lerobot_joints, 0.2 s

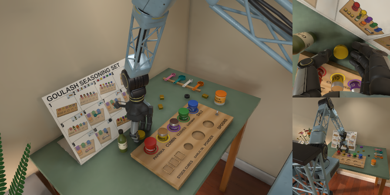R joints -22 50 -17 106 30 28 44, 691 91 25, 0 0 -100, 49 -87 -1, 58, tips 0 -41 176, 30 40 178, 0 40 178, -30 40 178. Torso joints 644. Camera 166 518 686, 60 -55 -58, -70 -72 -5
{"j1.pos": -21.6, "j2.pos": 50.3, "j3.pos": -17.4, "j4.pos": 106.3, "j5.pos": 30.0, "j6.pos": 28.1, "j7.pos": 44.0, "grip.pos": 38, "thumb_x.pos": 0.0, "thumb_y.pos": -41.4, "thumb_z.pos": 176.3, "index_x.pos": 30.3, "index_y.pos": 39.9, "index_z.pos": 178.2, "middle_x.pos": 0.0, "middle_y.pos": 40.2, "middle_z.pos": 178.3, "ring_x.pos": -30.3, "ring_y.pos": 39.6, "ring_z.pos": 178.1, "t1.pos": 644.3}

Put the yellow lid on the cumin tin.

{"j1.pos": -21.5, "j2.pos": 50.4, "j3.pos": -17.3, "j4.pos": 106.2, "j5.pos": 30.1, "j6.pos": 27.9, "j7.pos": 43.9, "grip.pos": 31, "thumb_x.pos": 0.0, "thumb_y.pos": -35.9, "thumb_z.pos": 176.3, "index_x.pos": 30.3, "index_y.pos": 35.5, "index_z.pos": 178.2, "middle_x.pos": 0.0, "middle_y.pos": 35.9, "middle_z.pos": 178.3, "ring_x.pos": -30.3, "ring_y.pos": 35.3, "ring_z.pos": 178.0, "t1.pos": 644.3}
